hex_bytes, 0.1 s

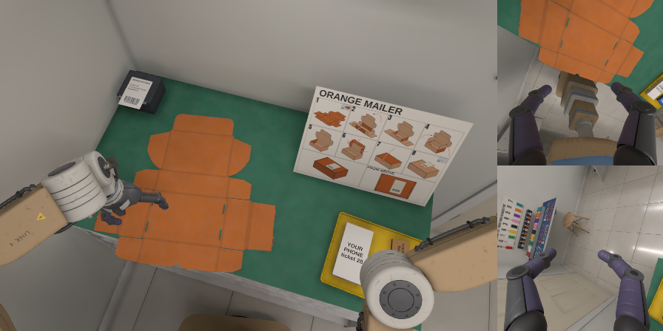R 573 681 25, 56 60 -57, -74 67 -2, 66, tips 0 -46 146, 0 36 147. L -248 812 244, 12 99 1, 95 -12 30, 96, tips 0 58 147, 0 -54 147. Base. Camera 1896, 0 91 41, 100 0 0

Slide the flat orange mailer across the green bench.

7F077A76F9518A77F49D48008238008007D080082E81A8397E57E277B318800800800800800800800800800
